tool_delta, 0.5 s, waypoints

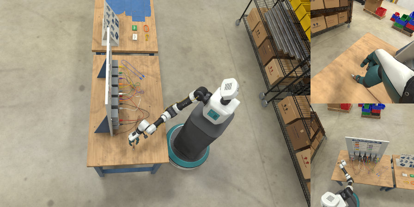R 39 1860 549, 11 93 -34, -95 0 -31, 16, tips 15 25 124, 15 69 126, 6 43 74, -10 40 66, -22 39 59. Base. Camera 1968, 11 88 45, 99 -12 0

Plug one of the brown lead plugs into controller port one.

R446492550491546515499t500500500i500500500m500500500l501500499 B500500500
